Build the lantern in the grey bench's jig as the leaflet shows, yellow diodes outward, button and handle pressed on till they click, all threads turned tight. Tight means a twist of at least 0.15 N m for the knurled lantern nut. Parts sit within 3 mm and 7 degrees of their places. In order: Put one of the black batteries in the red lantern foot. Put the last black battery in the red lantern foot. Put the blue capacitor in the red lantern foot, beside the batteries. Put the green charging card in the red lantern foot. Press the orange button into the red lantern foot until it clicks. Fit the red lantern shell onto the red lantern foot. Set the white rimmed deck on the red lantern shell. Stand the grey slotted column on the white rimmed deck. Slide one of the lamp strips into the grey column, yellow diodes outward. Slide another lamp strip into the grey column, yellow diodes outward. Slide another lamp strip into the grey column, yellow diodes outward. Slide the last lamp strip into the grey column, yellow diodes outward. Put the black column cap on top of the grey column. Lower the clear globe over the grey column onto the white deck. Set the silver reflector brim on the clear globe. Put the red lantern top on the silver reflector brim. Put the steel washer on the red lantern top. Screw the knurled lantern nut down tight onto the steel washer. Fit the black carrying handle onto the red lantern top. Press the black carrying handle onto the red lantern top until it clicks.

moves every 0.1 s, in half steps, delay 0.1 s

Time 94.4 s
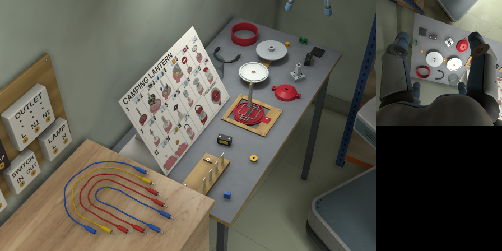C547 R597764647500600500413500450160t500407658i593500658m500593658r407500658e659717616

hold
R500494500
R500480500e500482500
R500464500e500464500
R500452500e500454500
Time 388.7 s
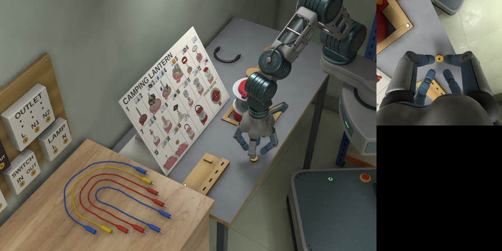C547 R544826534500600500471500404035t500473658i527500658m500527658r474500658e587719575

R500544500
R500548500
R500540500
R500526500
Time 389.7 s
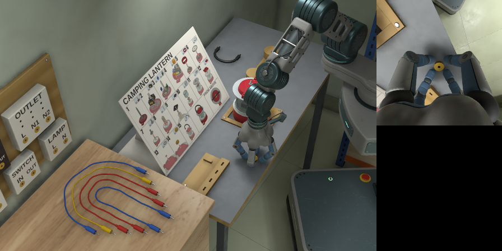C547 R545837534500600500472500404035t500473658i527500658m500527658r474500658e584725572

Rt500505500i494500500m500494500r505500500
Rt500505500i494500500m500494500r505500500
Rt500505500i494500500m500495500r505500500
Rt500507497i489500495m500489495r511500495
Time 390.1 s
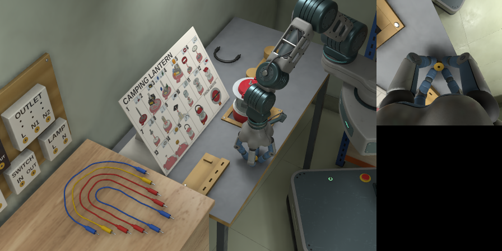C547 R545837534500600500472500404024t500479658i521500658m500521658r479500658e584725572

Rt500513492i480500488m500479488r521500488
Rt500516491i476500485m500475485r525500485
Rt500514492i478500487m500478487r523500487
R500502502t500517491i475500485m500474484r526500484
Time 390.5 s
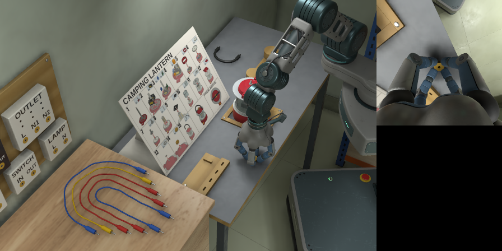C547 R544837534500600500472500404018t500481656i519500657m500518657r481500657e584725572

Ri474500484m500473483r527500483
hold
hold
R501484504500496500500
R501462508500490500500
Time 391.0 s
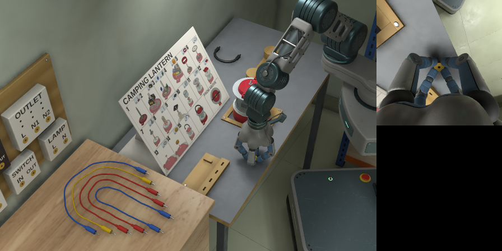C547 R544838534500600500472500404018t500481656i518500657m500518657r482500657e584725572

R501436524500468500500
R500422545502446500500
R499420561502432500500
R499428571502428500500
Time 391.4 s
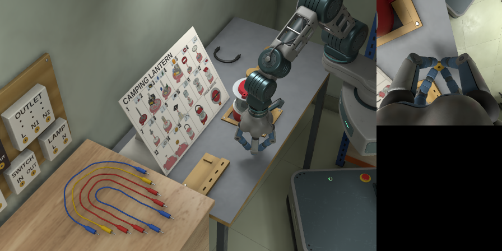C547 R544826538499600500493500400018t500481656i518500657m500518657r482500657e589719578

R499436571500424500500
R499442569502424498500
R500446567502424500500
R500446567502424500500
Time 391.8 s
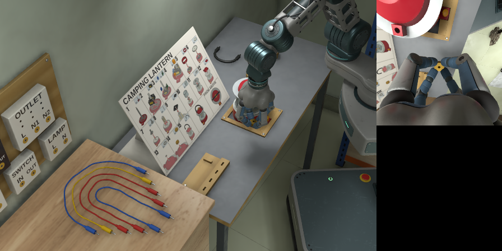C547 R544813551499600499539500408018t500481656i518500657m500518657r482500657e596712590

R501446569502424500500
R499446569502426500500
R499446569502426500500
R498446574500428500500
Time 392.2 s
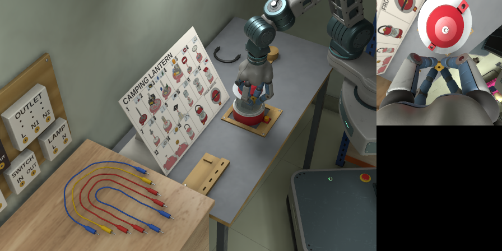C547 R544801567500600500585500448018t500481656i518500657m500518657r482500657e604709599

R499462580500434500500
R498482578502442500500
R499508549502464500500
R499526516502484500500
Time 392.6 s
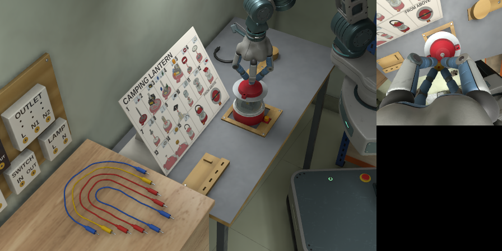C547 R544793584499600500600500493018t500481656i518500657m500518657r482500657e610707606

R500522500
hold
hold
R500500500
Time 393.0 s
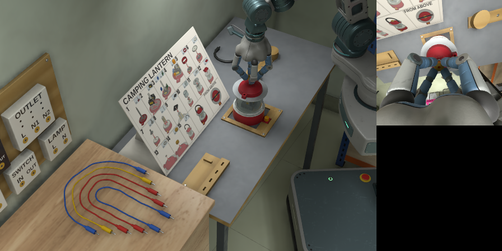C547 R544796586500600500600500500018t500481656i518500657m500518657r482500657e609707607

hold
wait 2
R500504500
R500506500
R500506500
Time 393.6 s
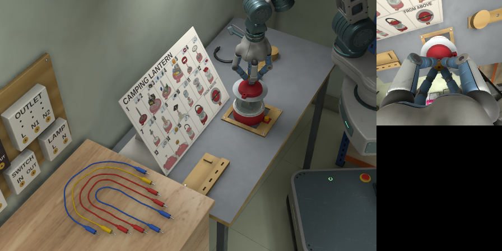C547 R544796586500600500600500500018t500481656i518500657m500518657r482500657e609707607

hold
R500502500
R500504500
R500506500
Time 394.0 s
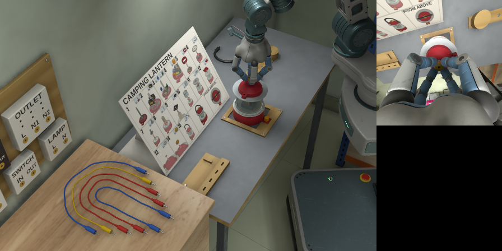C547 R544797586500600500600500500018t500481656i518500657m500518657r482500657e609707607

R500504500
R500502500
hold
hold
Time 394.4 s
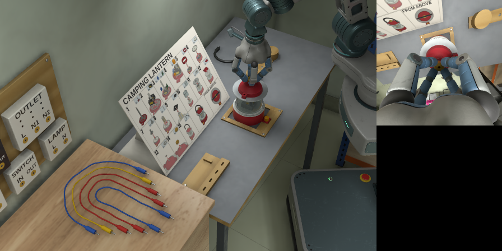C547 R544798586500600500600500500018t500481656i518500657m500518657r482500657e609708606

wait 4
R500502500
R500504498
R500506500
R500506500
R500506500
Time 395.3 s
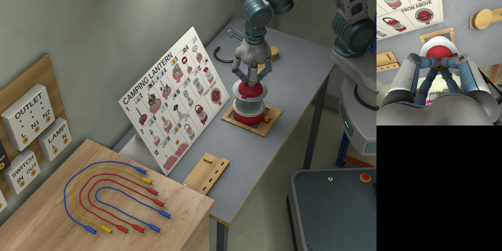C547 R544799586500600500600500500018t500481656i518500657m500518657r482500657e608708606

R500504500500502500500
R500502500500516500500
R500502500500536500500
R500502500500566500500e500506502
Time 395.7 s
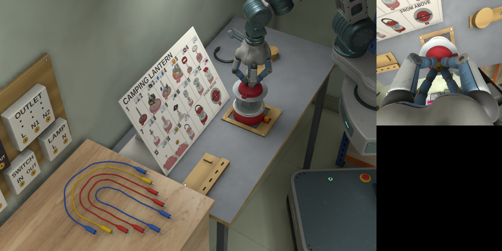C547 R544800586500600500600500496018t500481656i518500657m500518657r482500657e608708606

R500502500498592500500
R500502500498604500500
R500502500500608500500
R500502500500608498500
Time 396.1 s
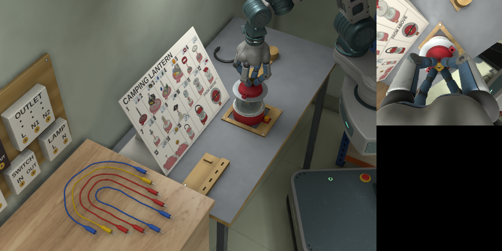C547 R544800586500600500580500441018t500481656i518500657m500518657r482500657e608708607

R500502500500608500500
R500502500500606500500
R500502500500606500500
R500502500500608498500
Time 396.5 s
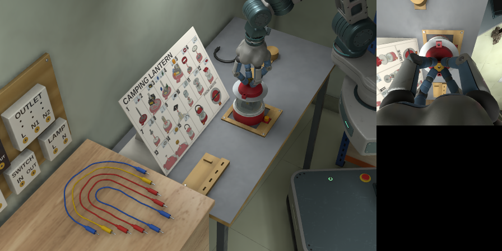C547 R544800586499600500515500401018t500481656i518500657m500518657r482500657e608708606

R500502500500608498500
R500502500500608500500
R500502500500608500500e503504504
R500502500500608500500
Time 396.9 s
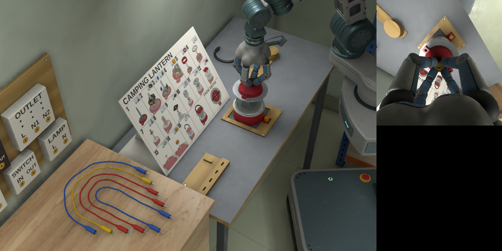C547 R544800586500600500441500419018t500481656i518500657m500518657r482500657e608707606

R502500500498606500500
R500502500498606500500
R500502500500608500500t500516492m500473483r528499483
R500500500500608500500
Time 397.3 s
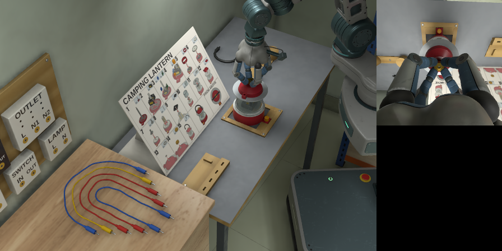C547 R544800586500600500401500483018t500481656i518500657m500518657r482500657e608707606

R500500500498608500500
R500502500498606500500
R500502500500606500500
R500500498500608500500
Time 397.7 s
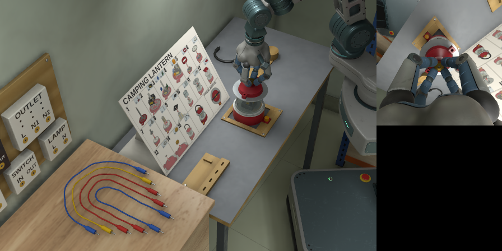C547 R544800586500600500418500558018t500481656i518500657m500518657r482500657e608707606

R500500500498608500500
R500500500498608500500e499502504
R500500500500608500500
R500500500500608500500
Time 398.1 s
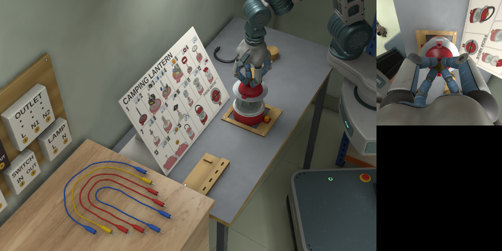C547 R544800586500600500483500599018t500481656i518500657m500518657r482500657e608707606

R500502498498606500500
R500500498498606500500
R500500500500604500500
R500500498500580500500
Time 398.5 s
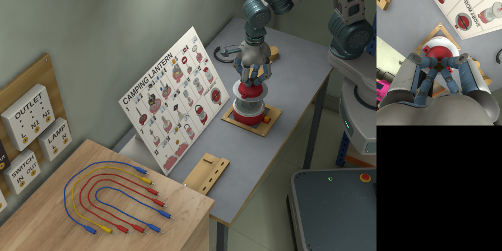C547 R544800586500600500557500582018t500481656i518500657m500518657r482500657e608706605

R500500500500552500500
R500500500500526500500
hold
hold
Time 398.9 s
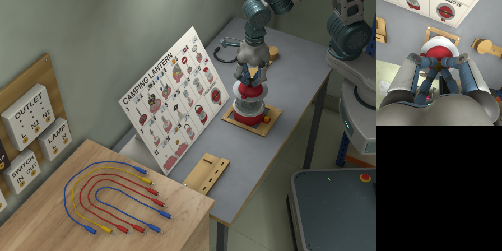C547 R544800586500600500586500551018t500481656i518500657m500518657r482500657e608706605

hold
hold
Rt500501498i491500494m500490493r510500493
Rt500491500i505500500m500505500r495500500
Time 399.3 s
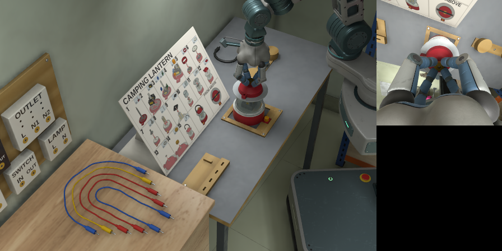C547 R544800586500600500586500551018t500481656i518500657m500518657r482500657e608706605

Rt500492499
Rt500491499i505500499m500505499r495500499
Rt500499500i505500499m500505499r495500499
Rt500503501i503500500m500503500r497500500
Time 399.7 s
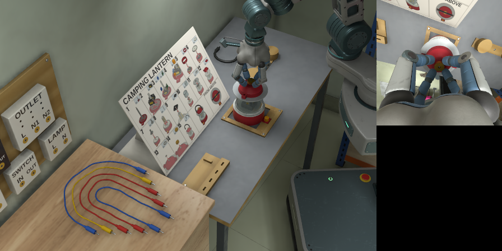C547 R544800586500600500586500551032t500472655i523500656m500523656r477500656e608706605

Rt500504502i501500502m500501502r499500502
Ri499500502r501500502
hold
hold
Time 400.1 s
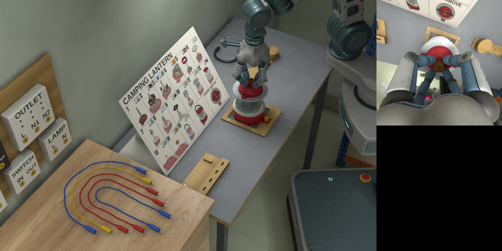C547 R544800586500600500586500551030t500475657i525500657m500525657r475500657e608706605

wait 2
R500502500500484500500t500498500i502500500m500502500r498500500
R500502500500464500500
R500500500500434500500
R500500500500408500500
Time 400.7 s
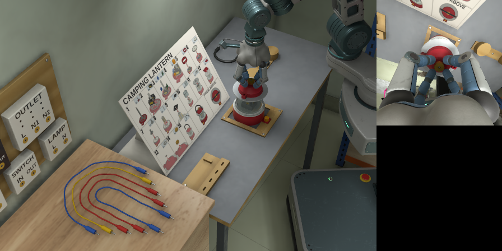C547 R544800586500600500579500561032t500474657i526500657m500526658r475500657e608706605

R500500500500394500500
R500500500500390500500
R500500500500390500500e501506506
R500500500500392500500
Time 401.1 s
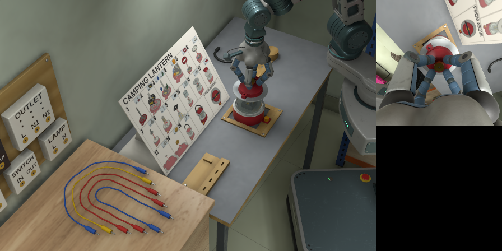C547 R544800586500600500519500598034t500474657i526500658m500526658r474500658e607706605

R500500500500392502500
R498500498500392502500
R500500500500392500500
R500498500500392500500
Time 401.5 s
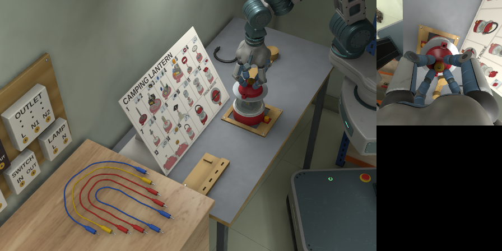C547 R544800585500600500444500583034t500474657i526500658m500526658r474500658e608707606

R500500500500392500500
R500500500502392500500
R500500500502392500500
R500500500500390500500
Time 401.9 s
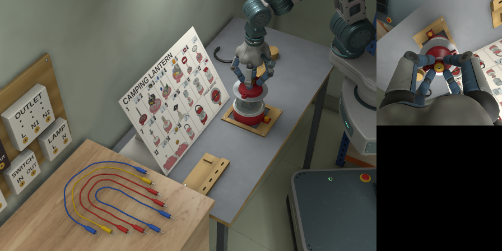C547 R544800586500600500402500519034t500474657i526500658m500526658r474500658e608707606

R500500500500390500500
R500500500500392500500
R500500500502392500500
R500500500502392500500e501510504
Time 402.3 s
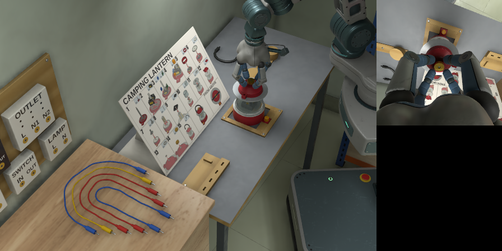C547 R544800586500600500418500443034t500474657i526500658m500526658r474500658e608707606

R500500500500392500500
R502500500500392500500
R500500498500392502500
R500500498500392502500
